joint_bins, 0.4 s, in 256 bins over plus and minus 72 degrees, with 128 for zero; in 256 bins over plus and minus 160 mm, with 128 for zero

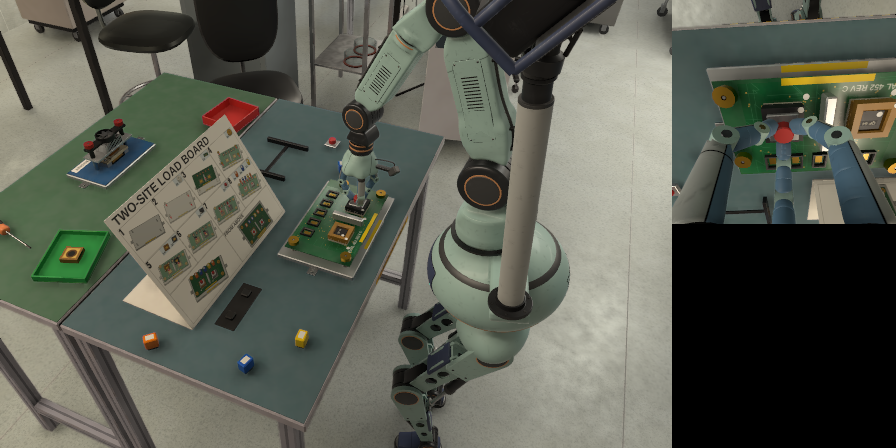R joints 17 6 140 7 26 -69, 276 -83 71, 1 1 -100, 69 73 1, 16, tips 0 -16 145, 14 7 146, -14 8 146. Torso joints 275. Base. Camera 106 986 987, 15 -71 -68, -98 -21 1

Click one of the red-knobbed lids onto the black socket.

128 126 128 128 130 128 6 128 112 136 150 139 142 107 139 142 128 128 128 128
